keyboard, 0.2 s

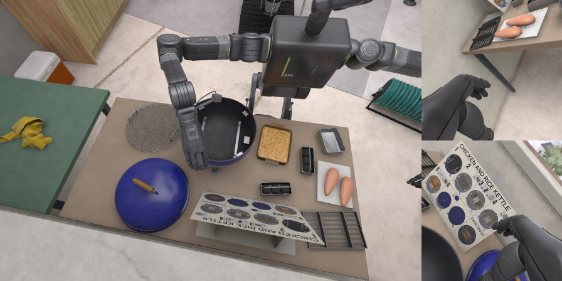R -57 669 297, 0 100 0, 26 0 -97, 96, tips 15 -12 123, 21 106 124, 4 106 125, -13 107 122, -28 104 102. L 900 914 279, -5 100 1, 79 4 61, 73, tips -8 -15 123, 21 -109 123, 3 -96 128, -12 -96 123, -29 -119 90. Base. Camera 973, -3 89 45, 100 3 0

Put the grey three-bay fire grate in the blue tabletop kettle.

L> z3 thumb 4 5 1 index 1 2 0 middle 0 -1 -1 ring 0 5 0
